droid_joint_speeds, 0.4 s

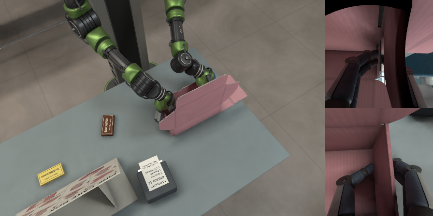R joints -11 -2 82 34 -48 77, 553 -116 21, 52 -15 -84, -9 -99 13, 19, tips 0 -18 142, 12 19 145, -12 18 145. L joints -28 3 71 -64 -69 -27, 578 110 36, 72 -2 -69, 7 100 5, 0, tips 0 7 144, 12 -7 146, -12 -7 146. Torso joints 728. Base. Camera 944 -359 1004, -42 23 -87, 55 83 -4

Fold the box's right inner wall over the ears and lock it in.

[0.04, -0.01, 0.01, 0.02, -0.02, -0.04, 0.99, 0.000, 0.021, -0.010, 0.000, -0.016, -0.003, 0.000, -0.016, -0.003, 0.00, 0.00, 0.00, 0.00, 0.00, 0.00, 1.00, 0.000, 0.000, 0.000, 0.000, 0.000, 0.000, 0.000, 0.000, 0.000, 0.000, 0.000, 0.000, 0.000]
